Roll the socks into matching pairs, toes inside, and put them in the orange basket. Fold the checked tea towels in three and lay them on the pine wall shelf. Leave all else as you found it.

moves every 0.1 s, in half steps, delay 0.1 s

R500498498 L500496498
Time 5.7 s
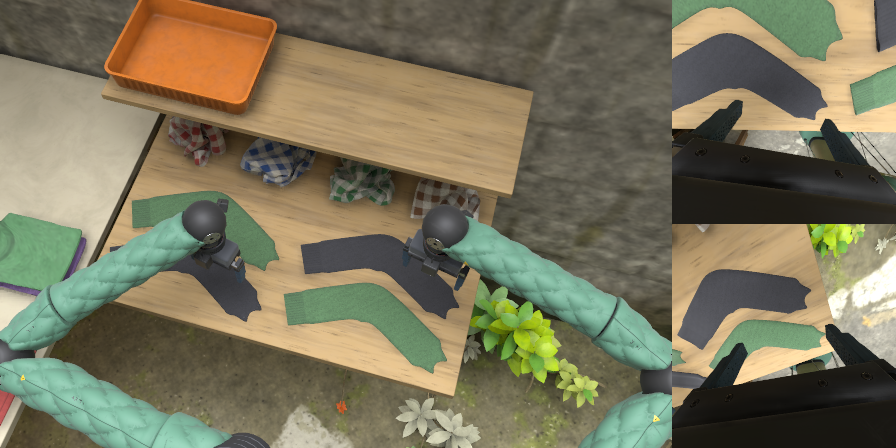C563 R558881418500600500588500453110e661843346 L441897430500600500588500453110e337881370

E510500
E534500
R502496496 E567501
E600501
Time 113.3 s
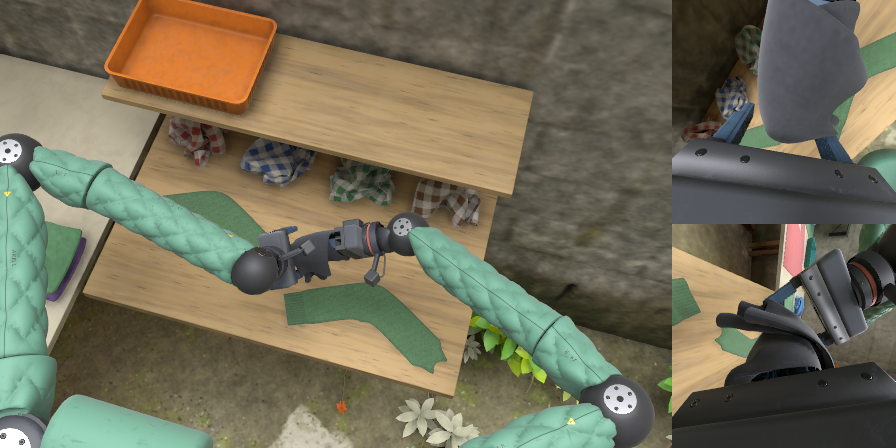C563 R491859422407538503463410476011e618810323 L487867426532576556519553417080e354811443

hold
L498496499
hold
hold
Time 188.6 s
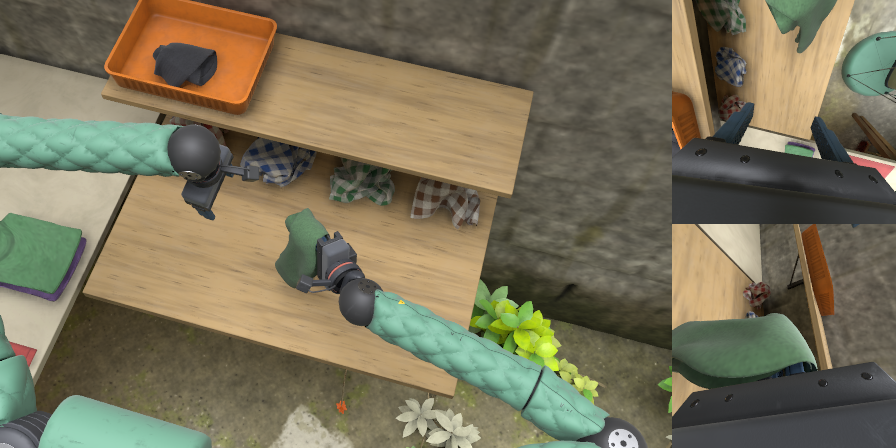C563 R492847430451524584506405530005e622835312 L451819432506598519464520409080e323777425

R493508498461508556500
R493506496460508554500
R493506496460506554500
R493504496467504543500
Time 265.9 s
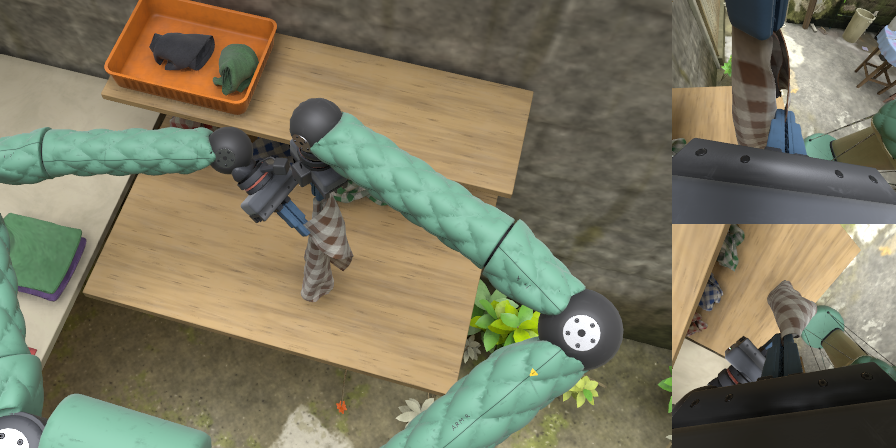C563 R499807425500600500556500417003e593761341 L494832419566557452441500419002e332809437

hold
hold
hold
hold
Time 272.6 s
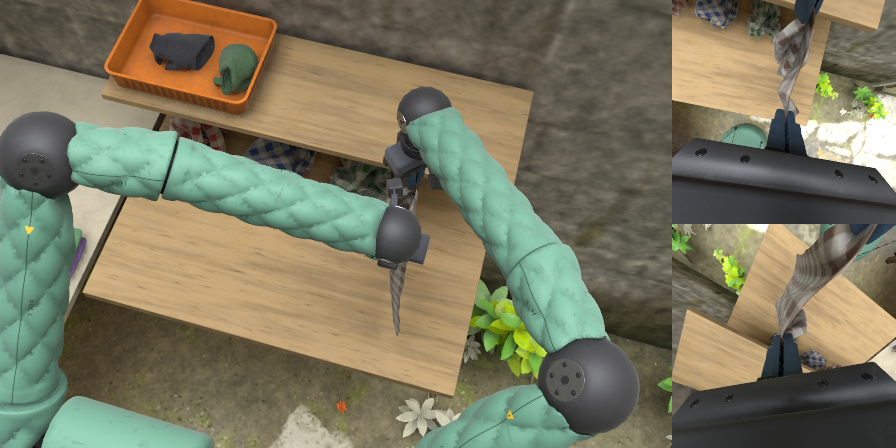C563 R542807431500600500412500452003e580728311 L533807398510593536596500471002e406718387

hold
hold
hold
hold
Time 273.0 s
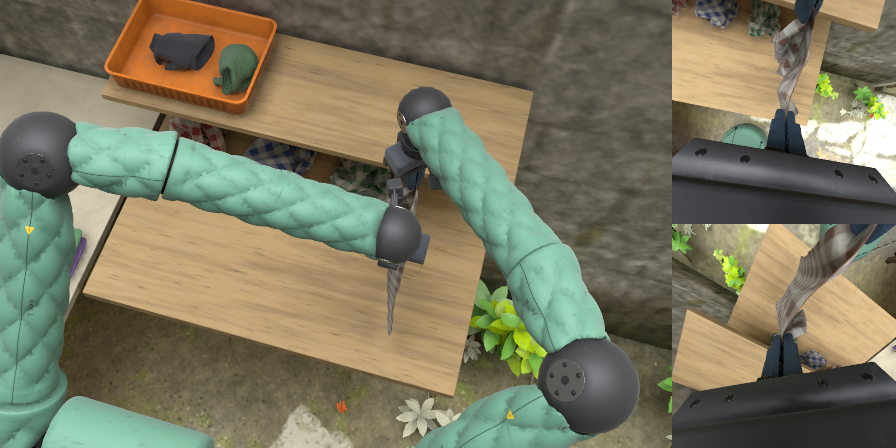C563 R542807431500600500412500452003e580728311 L533807398510593536596500471002e406718387

hold
hold
hold
hold
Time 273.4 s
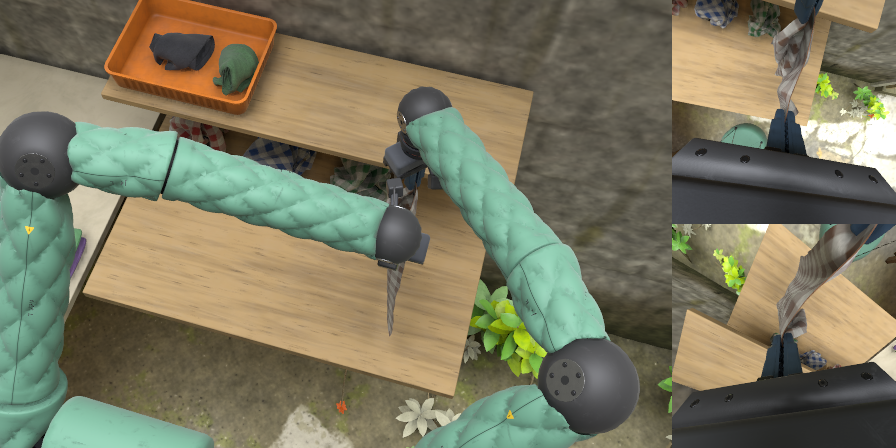C563 R542807431500600500412500452003e580728311 L533807398510593536596500471002e406718387

hold
hold
hold
hold
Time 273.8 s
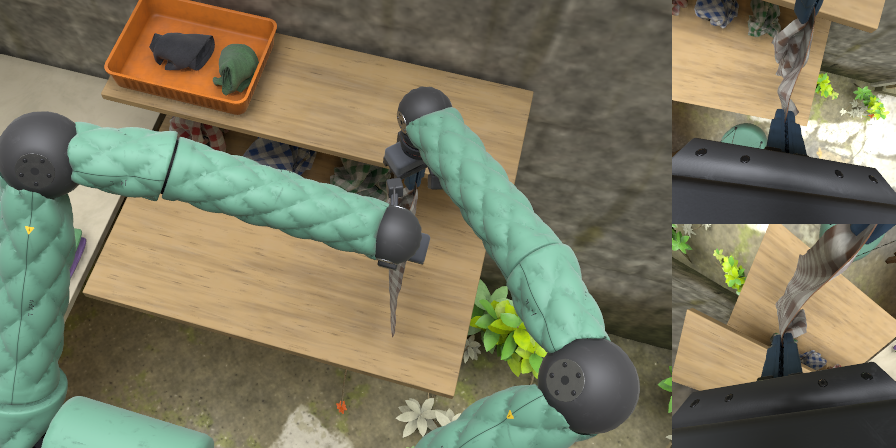C563 R542807431500600500412500452003e580728311 L533807398510593536596500471002e406718387

hold
hold
hold
hold
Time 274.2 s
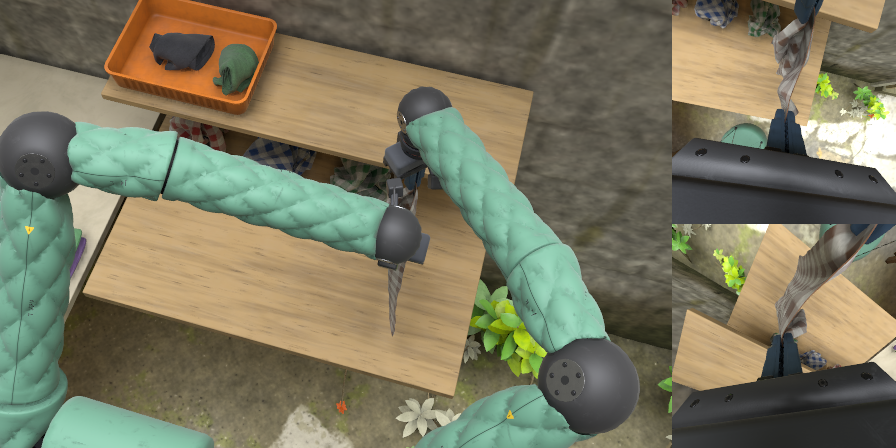C563 R542807431500600500412500452003e580728311 L533807398510593536596500471002e406718387

hold
hold
hold
hold
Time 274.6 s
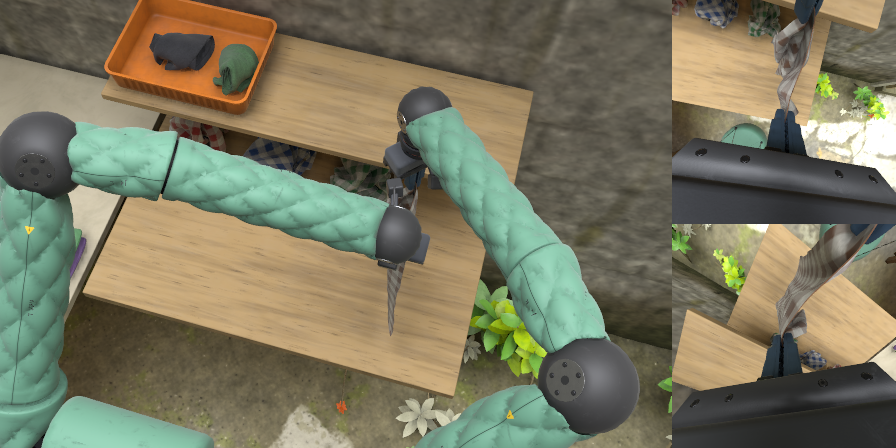C563 R542807431500600500412500452003e580728311 L533807398510593536596500471002e406718387

hold
hold
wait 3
R497496497500500500527
hold
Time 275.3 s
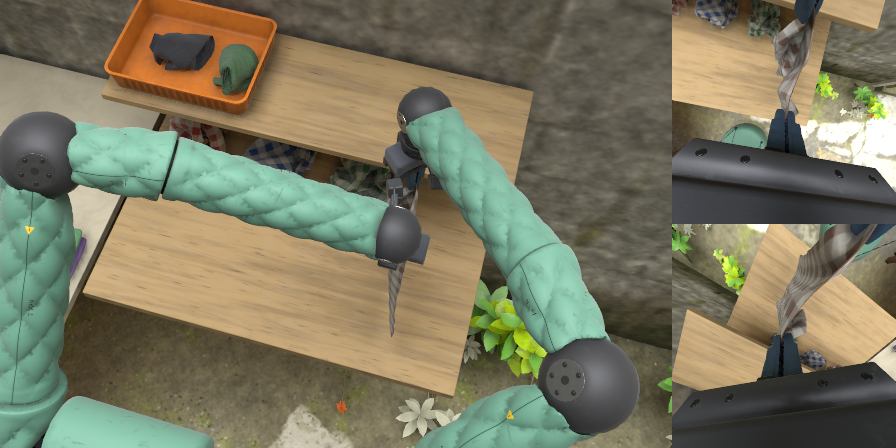C563 R542807431500600500412500452003e580728311 L533807398510593536596500471002e406718387

hold
hold
hold
hold
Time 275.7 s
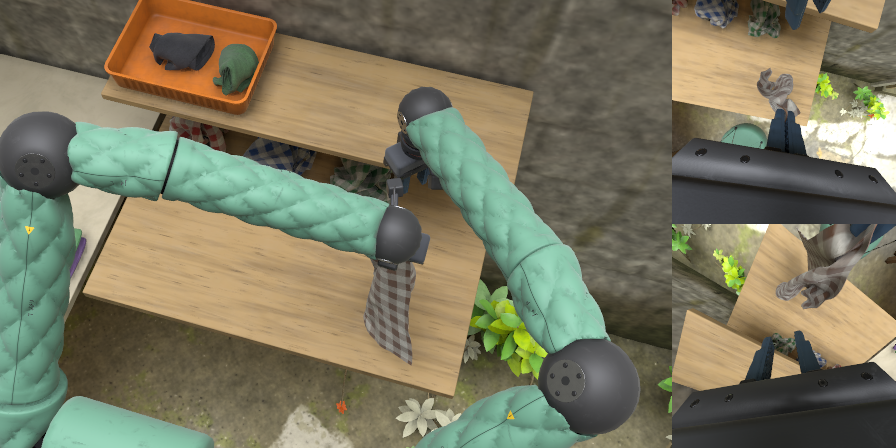C563 R542807430500600500412500452030e580728311 L533807398510593536596500471002e406718387

hold
hold
R498496501
hold
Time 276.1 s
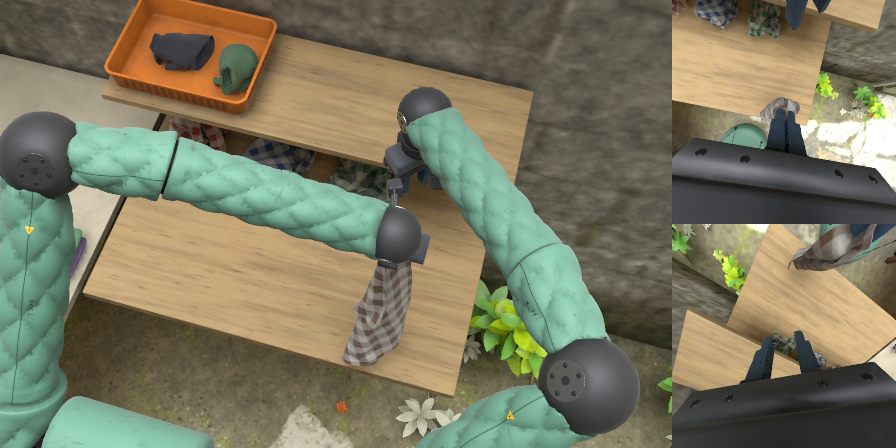C563 R542807430500600500412500452030e580728311 L533807398510593536596500471002e406718387

hold
hold
hold
R504492499502498499500 L486492502496506501500
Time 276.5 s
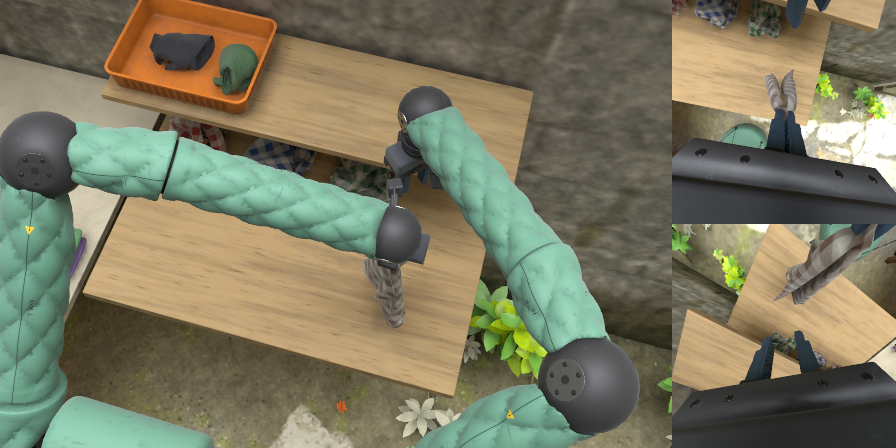C563 R542807431500600500412500452030e580728312 L533807398510593536596500471002e406718387

R513486500502494501500e526526509 L475486508493514504500
R522480504506490505500e547548504 L463480515488522508500
R531480505508488506500e559562503 L457478517485530511500
R533480505508486506500e559566503 L453476518483532512500
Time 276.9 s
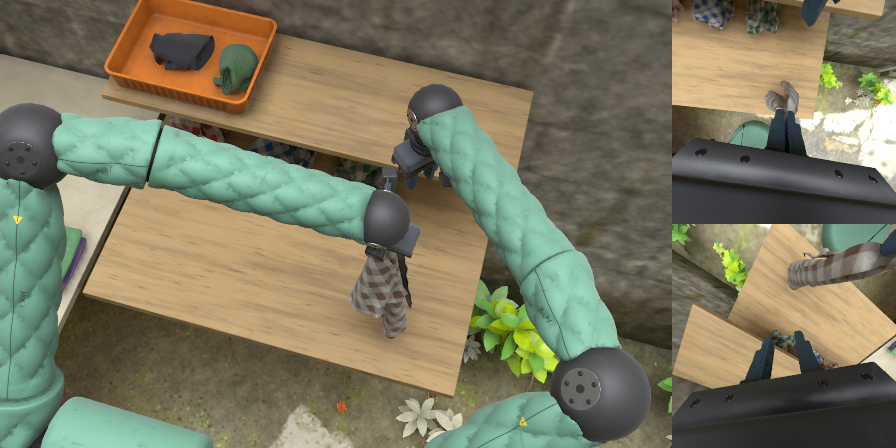C563 R545805431498600502414500448030e585732310 L528804400511595530593502462002e400720393

R528480502507486504500e554564505 L453474518483532512500
R523480501507486504500e545558505 L453474517481532512500
R521482500508486506500e537548503 L453476517483532512500
R515486500508486506500e526536503 L453478517483532512500
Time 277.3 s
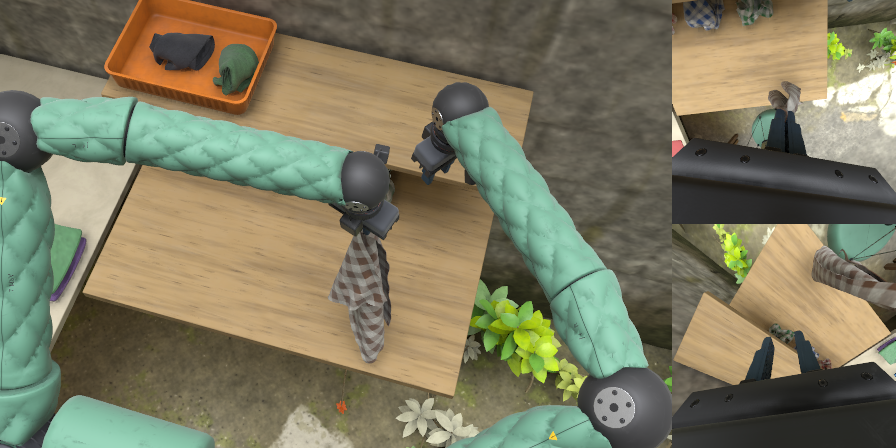C563 R552801433493599508421500439030e596744308 L518799405507599513579502439002e389728404

R510490499508486506500 L453478518483534513500
R502492499508488506500 L456480520486534515500
R498494499511490507500 L460482519488532514500
R493500498512492511500 L460482521491532517500e506526521
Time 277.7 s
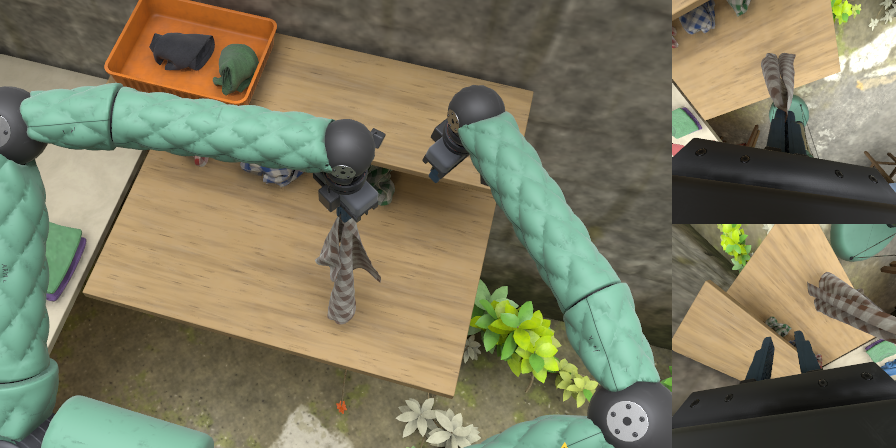C563 R554799433489599512426500432030e601750306 L510796408501600502564501423002e383736411

R489502497512492513500 L459480523495532518500e510518514
R486506494512494513500 L462482520498532520500e512516513
R483506493512494513500 L461482522497532518500e515516514
R481508491510494514500 L463484524497530518500
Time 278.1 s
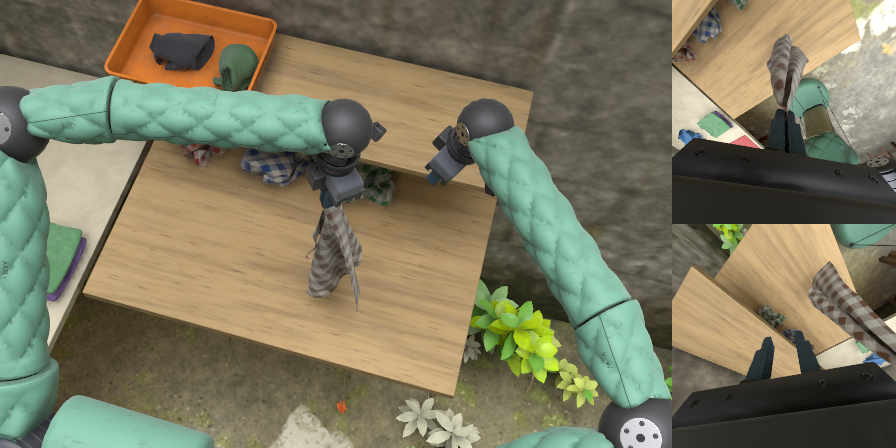C563 R553801432479596520430500428030e606755302 L503793413488599499544504410002e382739414

R478512490510494514500 L461482524498532520500
R478514488513494515500 L463484524498532520500e519512507
R478514488513494515500 L465484523498532520500e517496495
R475514487512494513500 L465484523497532518500e516480483
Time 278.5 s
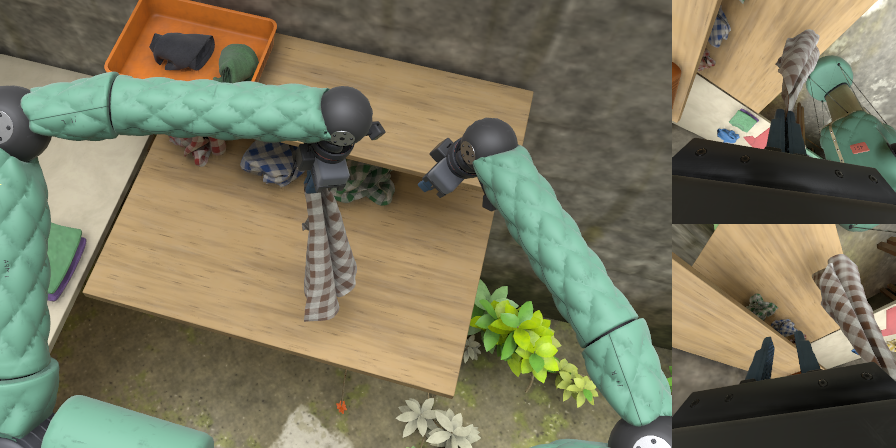C563 R549804431468591527434499425030e610762298 L494789419474596501519506402002e382740415

R473516485512494513500 L465484523497532518500e515472474
R472518483512494513500 L463486524497532518500e517472474
R471518486510494514500 L466486525497532518500e519472473
R471518488511494515500 L466488527497532518500e517472474
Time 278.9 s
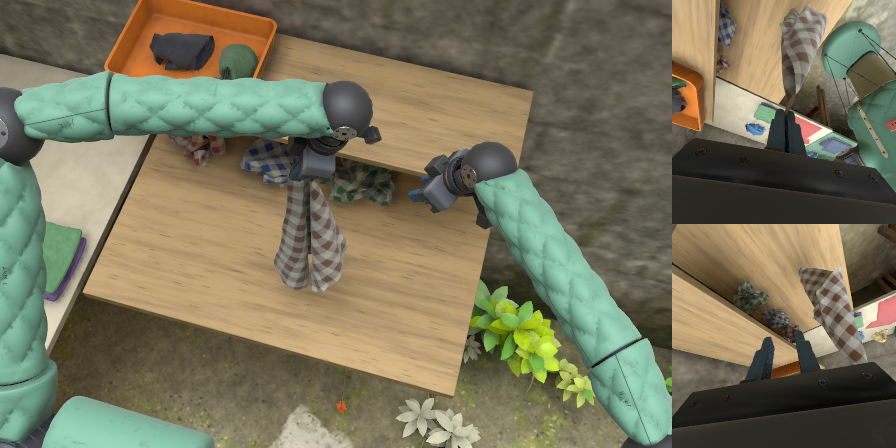C563 R544808428458585533437500422030e615769293 L488787424462592505495504400002e382733409

R469520488513494515500 L466490525500532519500e518474471
R471520486513496515500 L463492524501532518500e518472469
R468520485513496517500 L465490523503532518500e517468466
R464518486514496519500 L466490525507530517500e516466462
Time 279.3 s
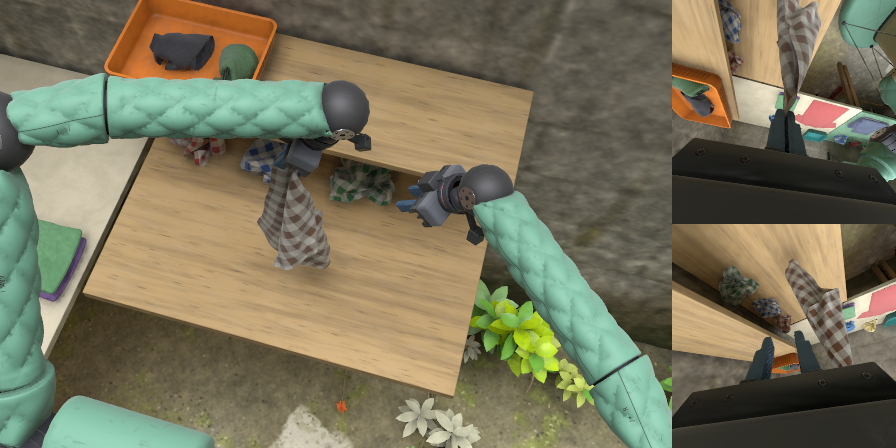C563 R538813426448576538440500420030e618777290 L481786430452587515472501404002e382726402

R459520488514496519500 L466492525512528517500e516466457
R453524489512496519500 L464492526512528517500e514468458
R449524490512496519500 L464492526512528517500e506480473
R447526491515496521500 L466494527511528515500e500494492
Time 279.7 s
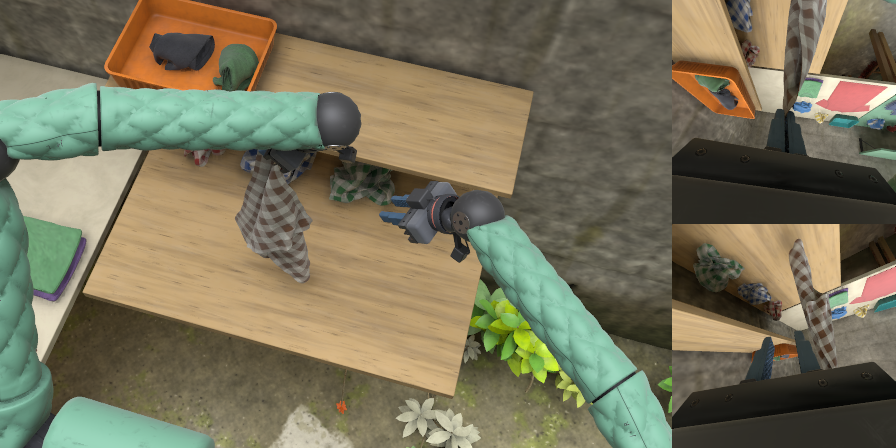C563 R531817423439566543442500418030e621785287 L475784435446579529455502411002e382717392

R443530492515496521500 L466494527511528515500e496500499
R441530491515494521500 L468492524513528515500
R440530489513494521500 L469492522513526517500
R438530488512496519500 L469492522512526517500
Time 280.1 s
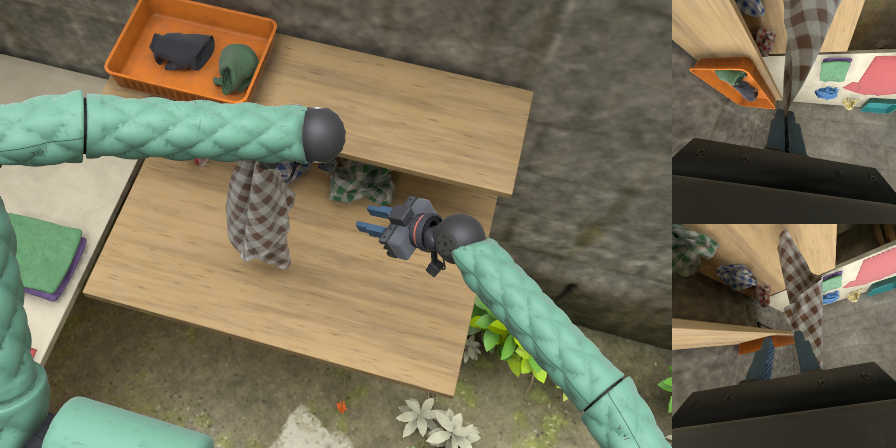C563 R520824422428552547445500416030e623792288 L469784441445570546438503422002e378715389

R438532488514496519500 L471492521511526515500
R447524491511498515500 L476494518510522512500
R460520491508498512500 L481496512507518510500
R475508495504498507500 L489496505
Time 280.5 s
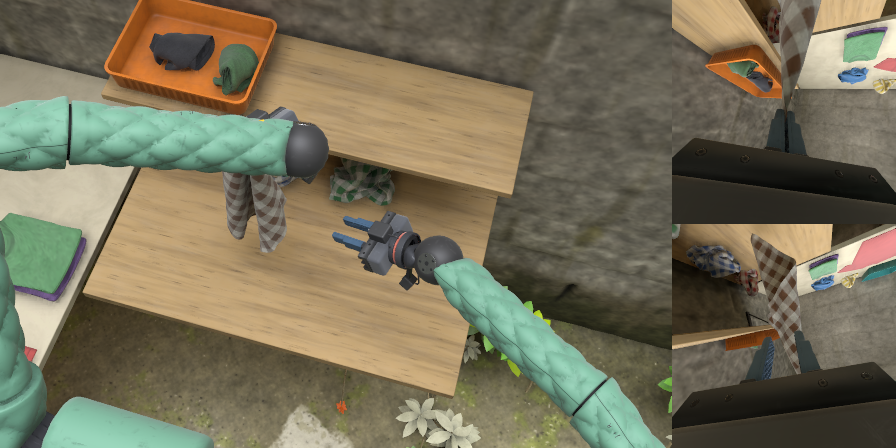C563 R507831420421537549447500415030e625800291 L463783446448559562424501435002e372714387

R491502497e500508508 L494496500e513502502
Le516502504
hold
hold
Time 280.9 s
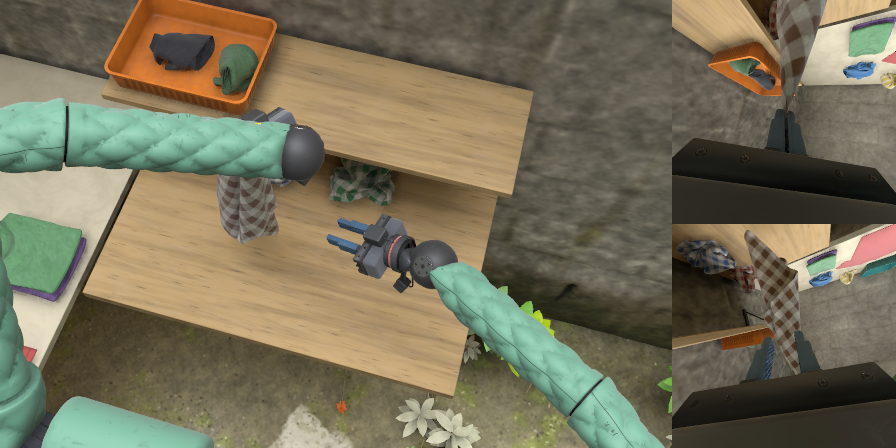C563 R506832420420534549448500415030e625802292 L463782447448557563422500437002e371713386

hold
hold
hold
hold
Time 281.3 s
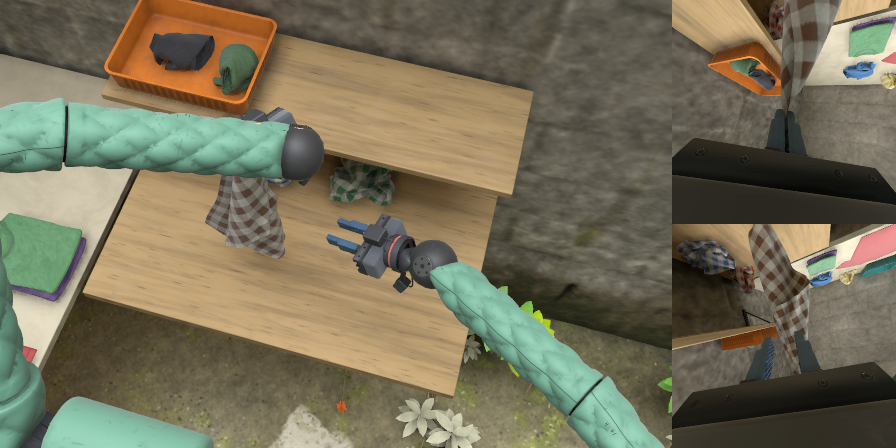C563 R506832420420534549448500415030e625802292 L462782447448558563422500437002e371713386

hold
hold
hold
hold
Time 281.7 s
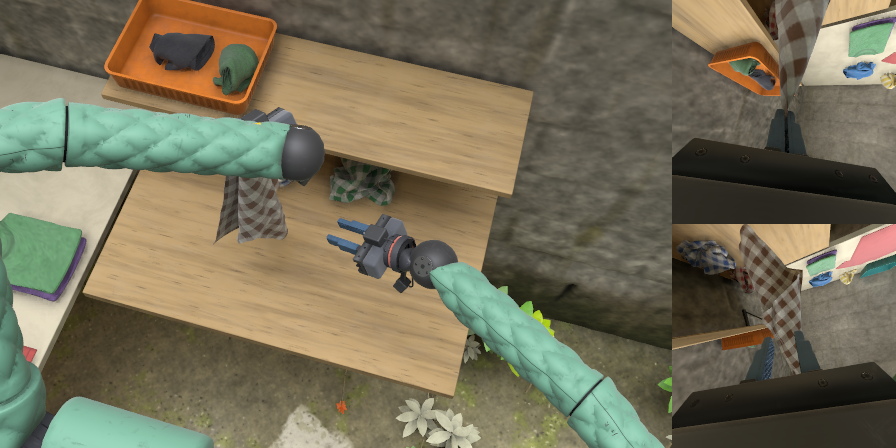C563 R506832420420534549448500415030e625802292 L463782447448558563422500437002e371713386

hold
hold
hold
hold
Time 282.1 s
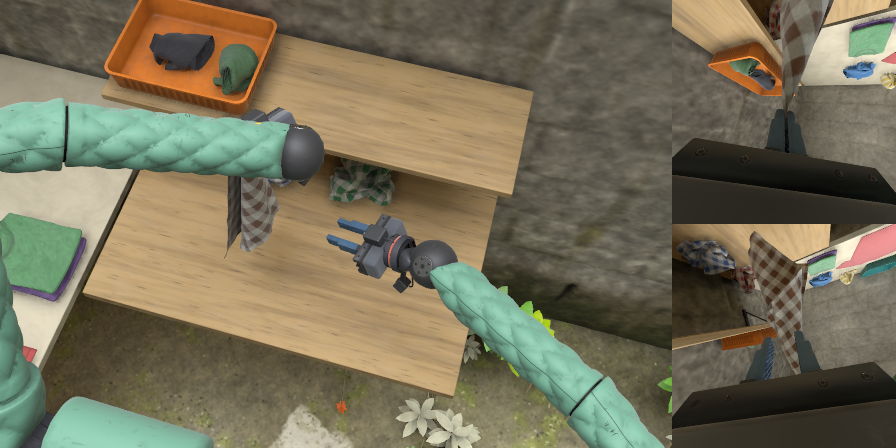C563 R506832420420534549448500415030e625802292 L463782447448558563422500437002e371713386

hold
hold
hold
hold
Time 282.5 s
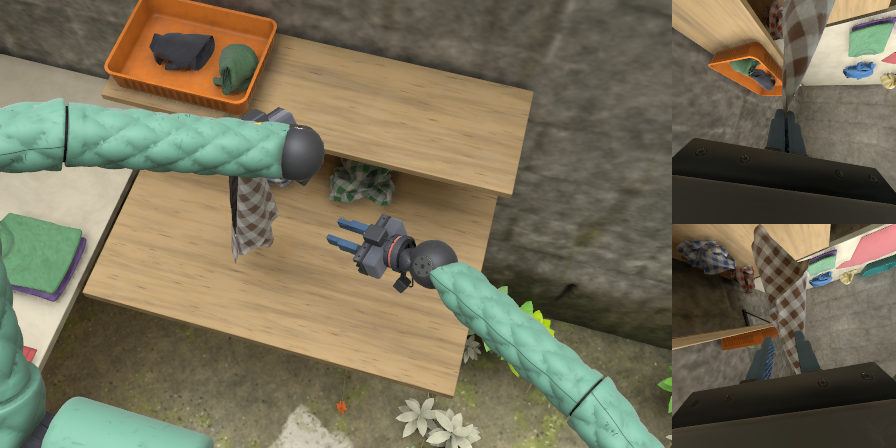C563 R506832420420534549448500415030e625802292 L463782447448558563422500437002e371713386

hold
hold
hold
hold
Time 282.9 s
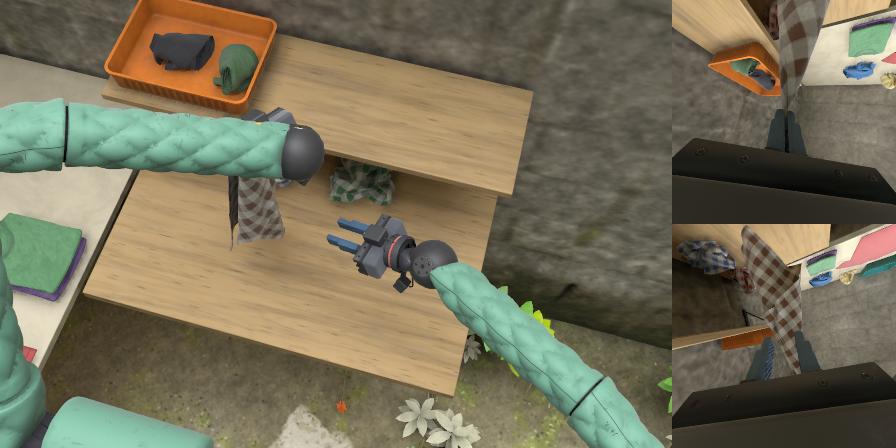C563 R506832420420534549448500415030e625802292 L463782447448558563422500437002e371713386

hold
hold
hold
hold
